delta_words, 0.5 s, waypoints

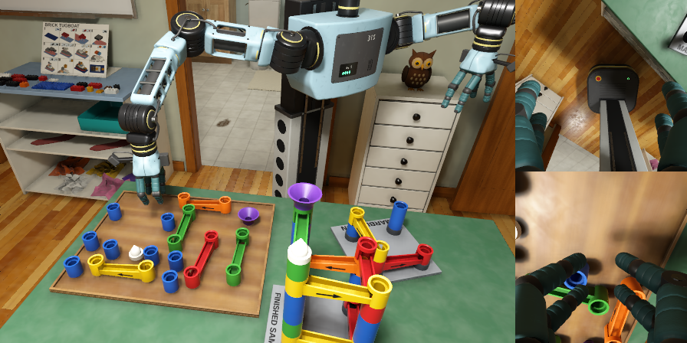R -270 565 738, 1 100 0, -9 0 100, 27, tips 18 -22 131, 19 21 131, -19 21 131, -19 -21 131. L 560 355 885, 0 100 0, -84 0 -54, 112, tips 19 66 131, 19 -66 131, -19 -66 131, -19 66 131. Base. Camera 661, 0 55 83, 100 -1 0

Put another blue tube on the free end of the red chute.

R left 121 down 22 away 7 tipleft 1 open 1t500500500i500500500m500500500r500500500 L right 0 B500500500
